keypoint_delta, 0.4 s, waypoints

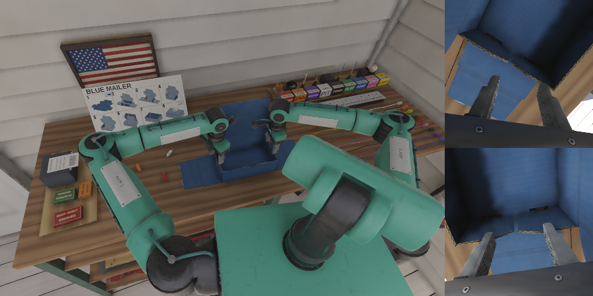R 232 808 685, 1 100 3, -28 -2 96, 62. L -10 778 595, 1 100 0, 61 0 -80, 49. Base. Camera 893, 1 77 64, 100 -2 0

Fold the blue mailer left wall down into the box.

R501522497502499495499499504 L391530482484499548511499455 B500500500
